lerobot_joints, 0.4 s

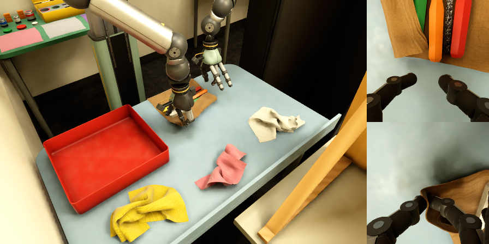R joints 69 7 -114 58 -52 -5 -36, 562 -43 50, 6 6 -100, -100 0 -6, 0, tips 0 -9 146, 23 84 143, 0 6 148, -23 78 145. L joints 60 43 -102 101 -51 -32 137, 437 187 66, 14 -7 -99, -99 2 -14, 26, tips 0 23 145, 23 -103 129, 0 -21 146, -23 -103 129. Torso joints 914. Base. Camera 1103 -440 714, -58 41 -70, 60 80 -2
{"right_j1.pos": 69.5, "right_j2.pos": 6.6, "right_j3.pos": -114.1, "right_j4.pos": 57.8, "right_j5.pos": -52.2, "right_j6.pos": -4.8, "right_j7.pos": -35.8, "right_grip.pos": 0, "right_thumb_x.pos": 0.0, "right_thumb_y.pos": -9.3, "right_thumb_z.pos": 145.5, "right_index_x.pos": 23.0, "right_index_y.pos": 84.2, "right_index_z.pos": 143.0, "right_middle_x.pos": 0.0, "right_middle_y.pos": 6.0, "right_middle_z.pos": 147.6, "right_ring_x.pos": -23.0, "right_ring_y.pos": 77.5, "right_ring_z.pos": 144.9, "left_j1.pos": 59.6, "left_j2.pos": 43.0, "left_j3.pos": -102.2, "left_j4.pos": 100.9, "left_j5.pos": -50.9, "left_j6.pos": -31.6, "left_j7.pos": 136.9, "left_grip.pos": 21, "left_thumb_x.pos": 0.0, "left_thumb_y.pos": 22.6, "left_thumb_z.pos": 145.0, "left_index_x.pos": 23.0, "left_index_y.pos": -102.9, "left_index_z.pos": 128.7, "left_middle_x.pos": 0.0, "left_middle_y.pos": -21.4, "left_middle_z.pos": 146.2, "left_ring_x.pos": -23.0, "left_ring_y.pos": -102.6, "left_ring_z.pos": 128.9, "t1.pos": 914.1, "forward.pos": 0.0, "left.pos": 0.0, "turn_left.pos": 0.0}

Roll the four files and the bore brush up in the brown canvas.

{"right_j1.pos": 68.7, "right_j2.pos": 5.8, "right_j3.pos": -114.6, "right_j4.pos": 55.9, "right_j5.pos": -51.0, "right_j6.pos": -4.9, "right_j7.pos": -36.7, "right_grip.pos": 0, "right_thumb_x.pos": 0.0, "right_thumb_y.pos": 7.3, "right_thumb_z.pos": 137.7, "right_index_x.pos": 23.0, "right_index_y.pos": 89.5, "right_index_z.pos": 139.2, "right_middle_x.pos": 0.0, "right_middle_y.pos": -20.5, "right_middle_z.pos": 132.8, "right_ring_x.pos": -23.0, "right_ring_y.pos": 77.7, "right_ring_z.pos": 144.6, "left_j1.pos": 59.6, "left_j2.pos": 43.0, "left_j3.pos": -102.2, "left_j4.pos": 100.9, "left_j5.pos": -50.9, "left_j6.pos": -31.6, "left_j7.pos": 136.9, "left_grip.pos": 21, "left_thumb_x.pos": 0.0, "left_thumb_y.pos": 22.6, "left_thumb_z.pos": 145.0, "left_index_x.pos": 23.0, "left_index_y.pos": -103.1, "left_index_z.pos": 128.8, "left_middle_x.pos": 0.0, "left_middle_y.pos": -22.2, "left_middle_z.pos": 146.9, "left_ring_x.pos": -23.0, "left_ring_y.pos": -101.9, "left_ring_z.pos": 129.7, "t1.pos": 914.1, "forward.pos": -0.2, "left.pos": 0.0, "turn_left.pos": 0.0}
